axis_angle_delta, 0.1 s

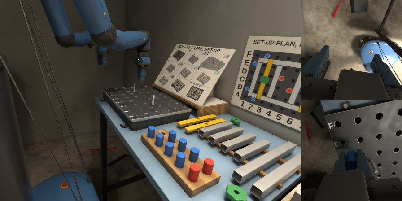R 529 44 118, 0 0 -100, -5 -100 0, 24. L 433 464 132, 0 0 -100, 0 -100 0, 94. Base. Camera 35 -772 331, 54 77 -34, 83 -55 9

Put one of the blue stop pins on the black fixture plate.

right position: 1.1 2.0 -2.0; rotation: 0.77 -0.63 -0.02 0.5; gripper: 1.3
left position: 0.0 0.0 0.0
base: 0.0 0.0 0.0
